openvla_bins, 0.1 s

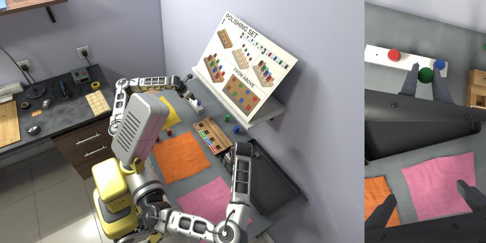R 223 236 980, 1 63 78, 48 68 -55, 110. L 64 -154 1408, 51 30 81, 48 68 -55, 24. Base. Camera 1881, -1 -63 -78

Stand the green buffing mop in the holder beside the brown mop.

128 128 128 128 128 128 255 135 138 120 128 128 128 48 128 128 128
